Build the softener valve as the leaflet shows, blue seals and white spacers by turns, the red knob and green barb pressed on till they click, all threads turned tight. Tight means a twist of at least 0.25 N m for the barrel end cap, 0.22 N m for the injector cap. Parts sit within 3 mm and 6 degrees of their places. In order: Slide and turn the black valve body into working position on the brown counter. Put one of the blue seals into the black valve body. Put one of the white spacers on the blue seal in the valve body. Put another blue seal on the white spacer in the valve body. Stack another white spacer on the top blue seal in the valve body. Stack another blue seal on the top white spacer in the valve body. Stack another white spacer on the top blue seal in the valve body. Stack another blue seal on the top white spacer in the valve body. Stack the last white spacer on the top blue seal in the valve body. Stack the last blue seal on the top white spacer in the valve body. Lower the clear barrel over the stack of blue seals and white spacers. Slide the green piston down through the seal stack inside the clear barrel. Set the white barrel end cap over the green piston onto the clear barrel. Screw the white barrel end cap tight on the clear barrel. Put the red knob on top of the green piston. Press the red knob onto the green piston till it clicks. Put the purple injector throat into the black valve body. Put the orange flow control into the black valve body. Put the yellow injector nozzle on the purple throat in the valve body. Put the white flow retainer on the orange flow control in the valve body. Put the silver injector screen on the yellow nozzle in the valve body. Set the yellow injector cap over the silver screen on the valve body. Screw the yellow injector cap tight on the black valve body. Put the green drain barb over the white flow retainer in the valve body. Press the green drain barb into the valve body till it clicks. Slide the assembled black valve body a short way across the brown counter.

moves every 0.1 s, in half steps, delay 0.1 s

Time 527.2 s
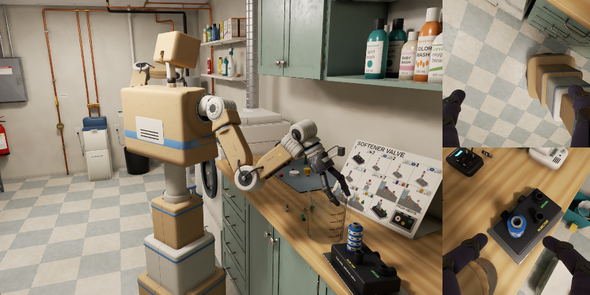C515 R590601490545581462435501424070t500455646i500542647e523600531 L439587744500600500573500432126t500575646i500426647e388511731

Rt500504500
R498498499
Rt500501500i500497500
Ri500499500 B501501502
Rt500502500i500501500 B502503508
Ri500502500 B505507518
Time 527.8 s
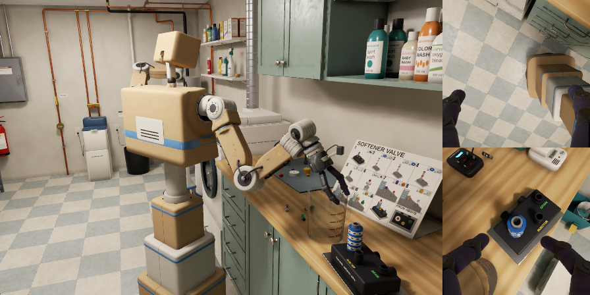C515 R590601490545581462435500424065t500457646i500539647e523600531 L439587744500600500573500432126t500575646i500426647e388511731

B508510528
B511514537
B513518546
B515521553
B516524561
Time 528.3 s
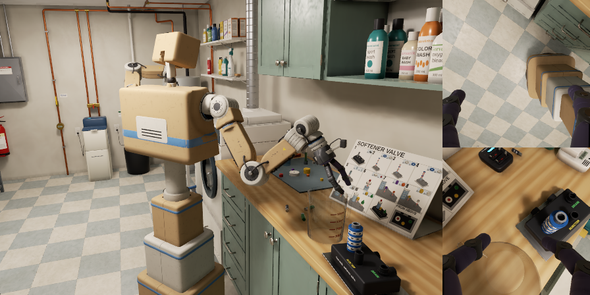C515 R602601515549581467444500417065t500459646i500540647e530600548 L423587750500600500580500441126t500575646i500426647e374511731

B518526567
B519529573
B521530577
B521531579
B521532581
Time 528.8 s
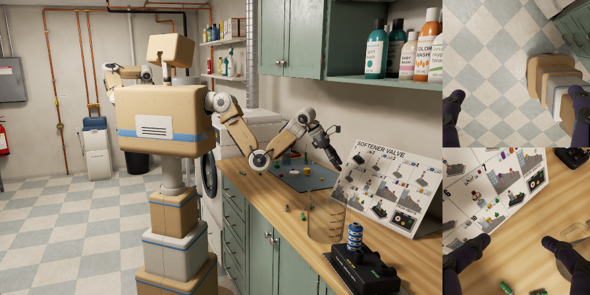C515 R617601574555581481467500406065t500459646i500540647e539600588 L385587757500600500593500463126t500575646i500426647e342511726

B522534584
B523533584
B522532582
B521531579
B520530575
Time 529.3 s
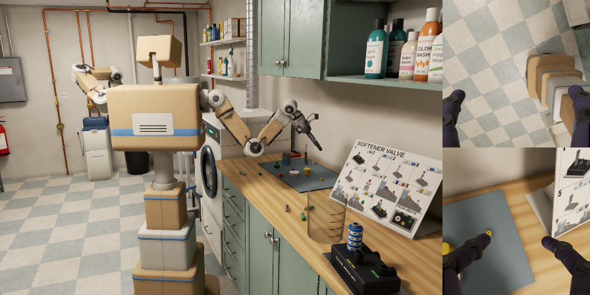C515 R614601648559581498496500400065t500459646i500540647e536600637 L339588752500600500600500492126t500575646i500426647e307511710

B519528571
B517525564
B515522557
B514520550
B512516541
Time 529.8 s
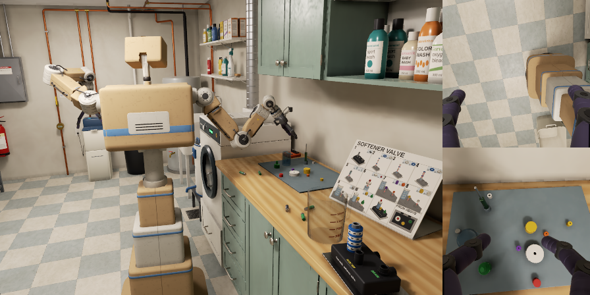C515 R596601706558581513522500402065t500459646i500540647e523600676 L302588738500600500598500517126t500575646i500426647e282511689

B509513533
B506509524
B504505515
hold
hold
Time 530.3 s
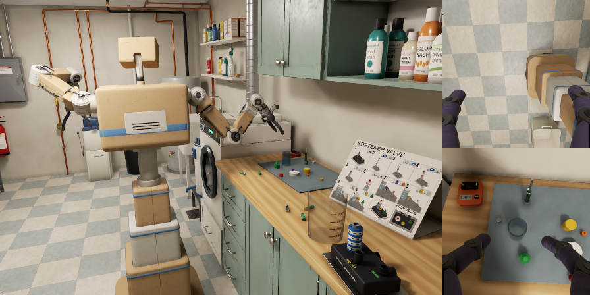C515 R583601729556581519532500405065t500459646i500540647e514600692 L288588728500600500596500528126t500575646i500426647e273511678

hold
hold
hold
R504506499500504500500
R513520501501508502500
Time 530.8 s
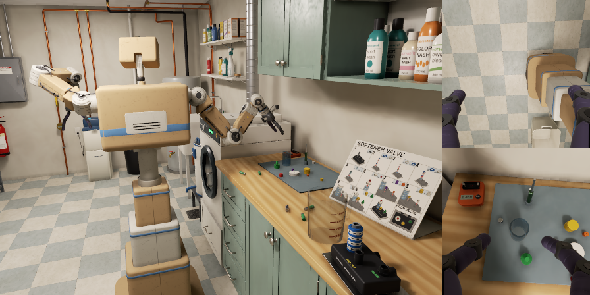C515 R583601730556581519532500405065t500459646i500540647e514600692 L288587729500600500596500528126t500575646i500426647e273511678

R521540503499514502500
R528552505499518502500
R534562505499514504500
R534566505499504504500
R530564503499490502500
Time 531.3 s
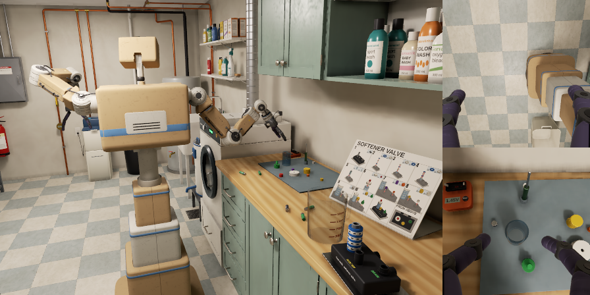C515 R590613731555583512521500402065t500459646i500540647e513601695 L288587729500600500596500528126t500575646i500426647e273511678

R525558500501480502500
R516546500500482500500
R510532499500488500500
R504514499
R501504498
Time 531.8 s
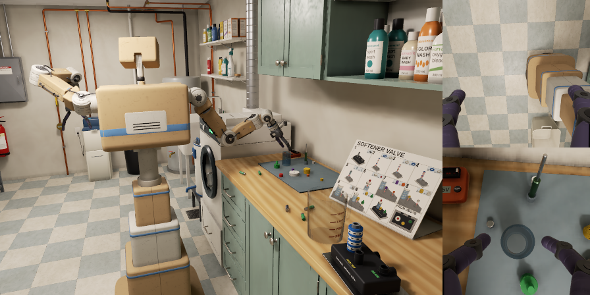C515 R595627732551584517532500405065t500459646i500540647e506603708 L288587729500600500596500528126t500575646i500426647e273511678

hold
hold
R499504496
R498514494500498500500
R498530494
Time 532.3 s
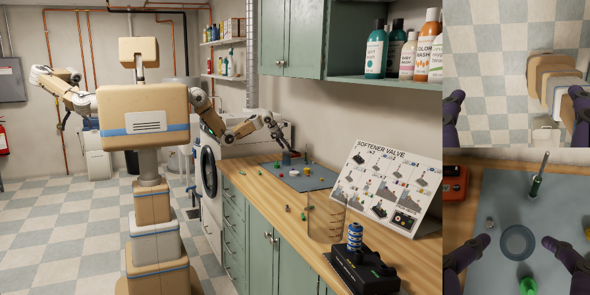C515 R596628732551584518533500406065t500459646i500540647e506604708 L288587729500600500596500528126t500575646i500426647e273511678

R499540496
R499540496
R499534496
R499522496
R499510498
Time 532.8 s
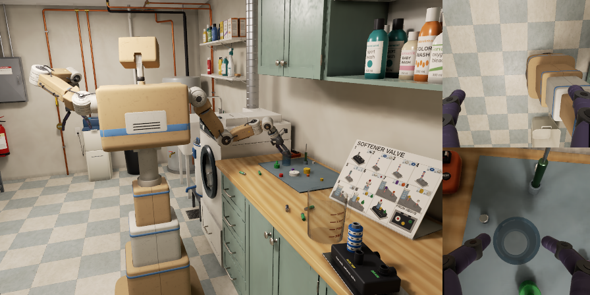C515 R596638731551584518534500406065t500459646i500540647e502605712 L288587729500600500596500528126t500575646i500426647e273511678

hold
hold
hold
Rt500505500i500495500
R499498498
Rt500505500i500495500
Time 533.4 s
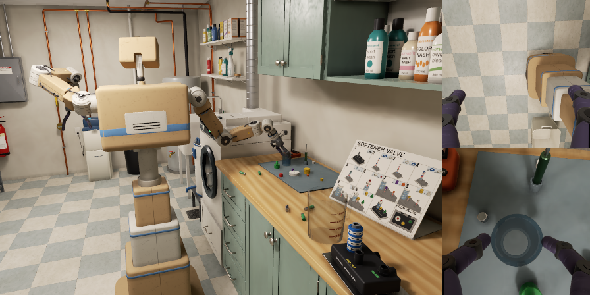C515 R596640732551584518534500406063t500460646i500540647e502605712 L288587729500600500596500528126t500575646i500426647e273511678

Rt500505500i500495500
Rt500505500i500495500
Rt500505500i500495500
Rt500502500i500498500
Rt500504499i500493499
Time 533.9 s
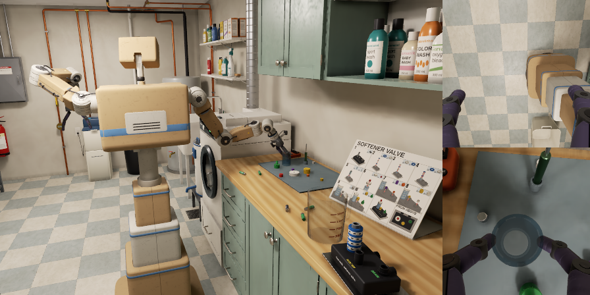C515 R596640732551584518534500406050t500467647i500534647e501605712 L288587729500600500596500528126t500575646i500426647e273511678

Rt500508498i500488497
Rt500509498i500485497
R499494496t500509498i500486497
R499490496t500510498i500486497
R497484497
R498476499
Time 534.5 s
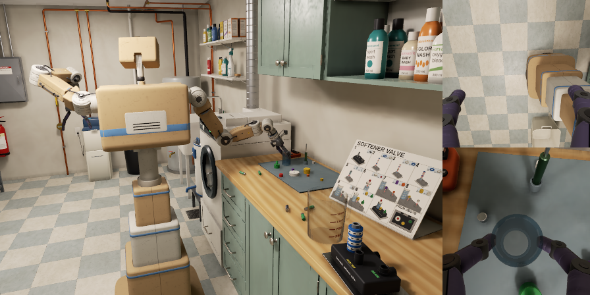C515 R596640731551584518534500406048t500468646i500532646e502605712 L288587729500600500596500528126t500575646i500426647e273511678

R498470499501498498500
R497466497501496498500
R497456495501492496500
R496440493502486493500
R494424491504484493500
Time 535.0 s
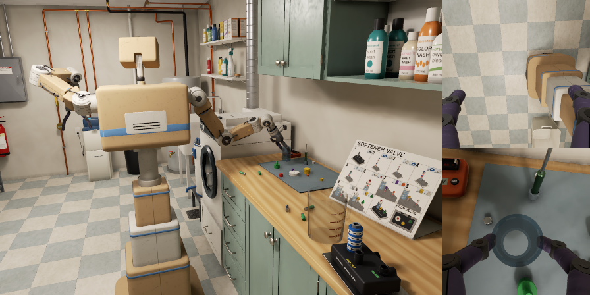C515 R595631731553582521538499407048t500468646i500532646e503605711 L288587729500600500596500528126t500575646i500426647e273511678

R490412492506482490500
R490402492505488488500
R490400492505502488500
R488400493507514488500
R488406493507520488500
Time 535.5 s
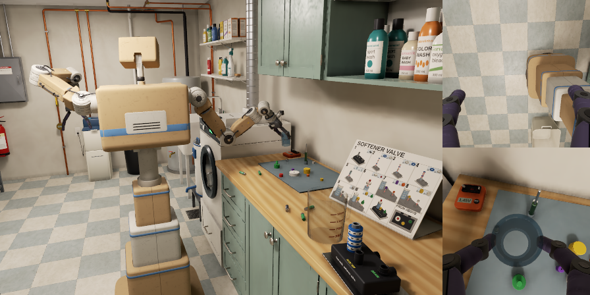C515 R593607730559576528544499410048t500468646i500532646e506603709 L288587729500600500596500528126t500575646i500426647e273511678

R490422494506518490500
R493444496503510495500
R495466497501504498500
R497484497501502498500
hold
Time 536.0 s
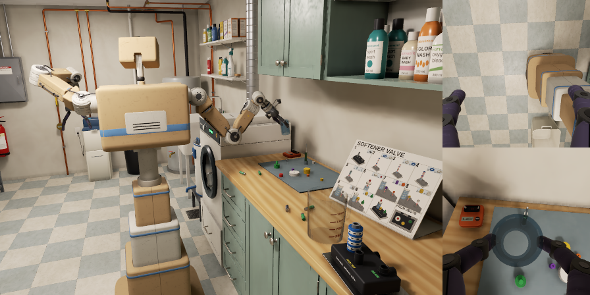C515 R591592729566571524534500406048t500468646i500532646e513600699 L288587729500600500596500528126t500575646i500426647e273511678

hold
hold
B500499498
B498497492
B496495483
B494492473
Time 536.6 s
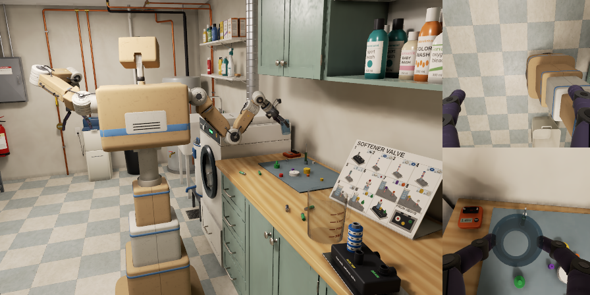C515 R592591727567570523532500405048t500468646i500532646e514600697 L289588730500600500596500527126t500575646i500426647e274511679

B492488463
B489485454
R504500499 B487483447
B485481439
B484479433
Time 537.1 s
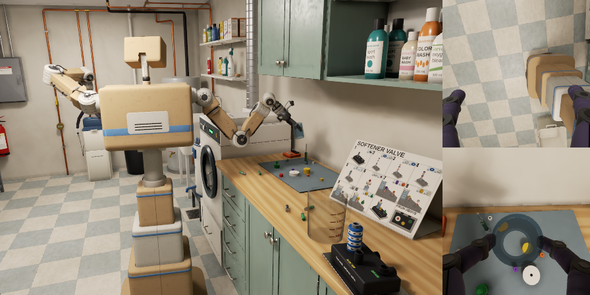C515 R606591697570570513519500402048t500468646i500532646e524600678 L307588742500600500599500513126t500575646i500426647e284511694

B483477429
B481475422
B480475420
B480475418
B480475417
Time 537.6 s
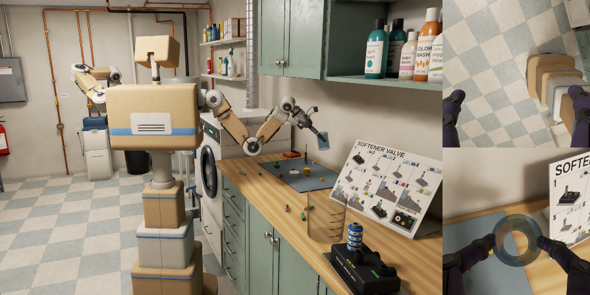C515 R621592634571571494492500400048t500468646i500532646e537600638 L344587758500600500599500486126t500575646i500426647e310511718

B480474417
B480474418
B480475420
B482477425
B483478430
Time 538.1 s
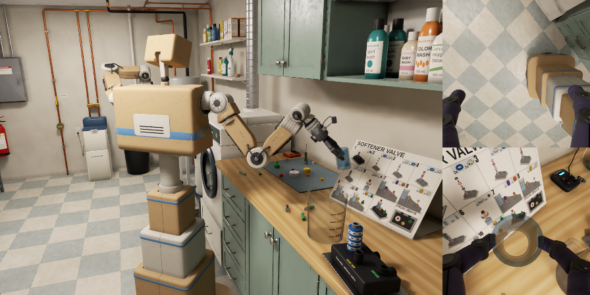C515 R617592562566571473462500407048t500468646i500532646e538600591 L390587764500600500590500457126t500575646i500426647e345511736

B484479433
B486481440
B488483448
B489486455
B491489465
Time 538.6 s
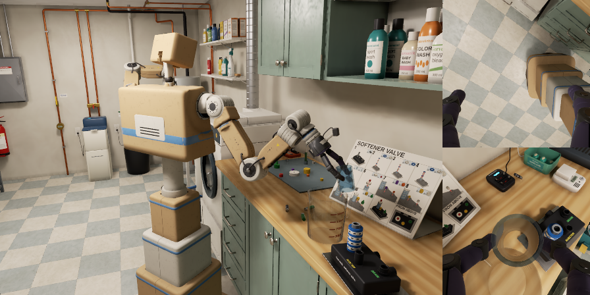C515 R598592509558571459442500419048t500468646i500532646e528600556 L425587758500600500578500437126t500575646i500426647e375511742

B494492474
B497494483
hold
hold
hold
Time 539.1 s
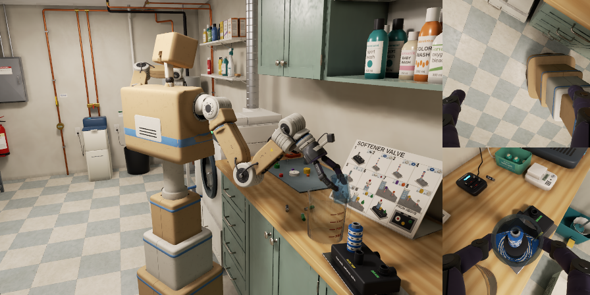C515 R588592491554571454435500424048t500468646i500532646e523600544 L438587754500600500572500431126t500575646i500426647e387511742

hold
hold
hold
hold
hold
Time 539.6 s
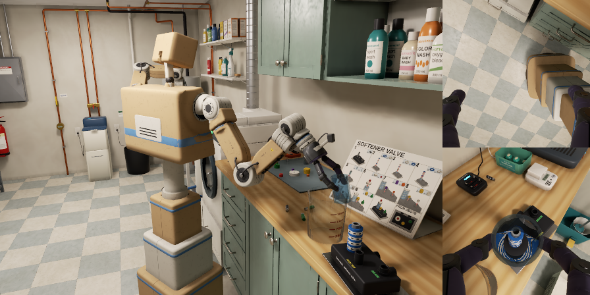C515 R589592492554571454435500424048t500468646i500532646e523600544 L437587754500600500572500431126t500575646i500426647e386511742

hold
R502502493503500503500
R513510486506500507500
R526522475509500512500
R535534466514500515500
R536540464514500515500
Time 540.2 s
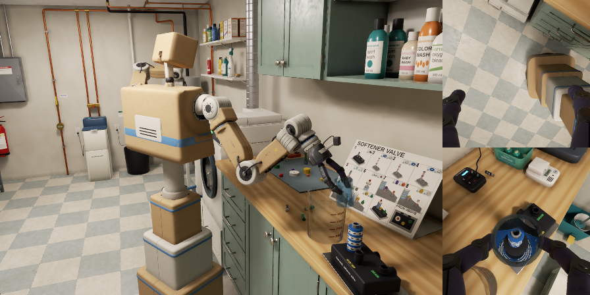C515 R592595489550575457435500424048t500468646i500532646e527598543 L437587754500600500572500431126t500575646i500426647e386511742

R531540469512500513500
R519530478508500508500
R509516487503500505500
R503506495
R498500499500500500500
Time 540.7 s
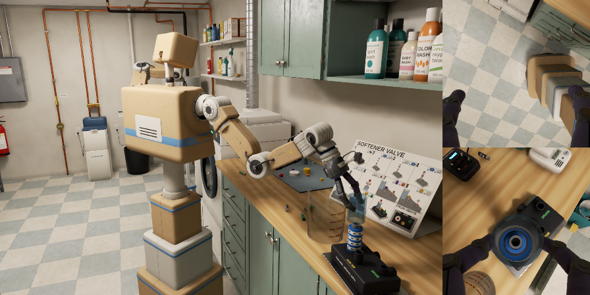C515 R599604482541584465435500424048t500468646i500532646e535591542 L437587754500600500572500431126t500575646i500426647e386511742

hold
hold
R498496501
hold
R498500501
R498504501
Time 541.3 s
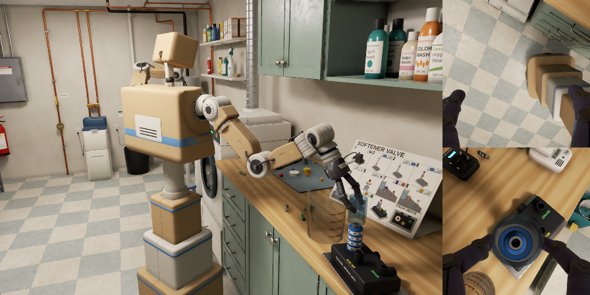C515 R599605482541584465435500424048t500468646i500532646e535591542 L437587754500600500572500431126t500575646i500426647e386511742

R496508501
R496514501
R496520501
R498524501
R498528499
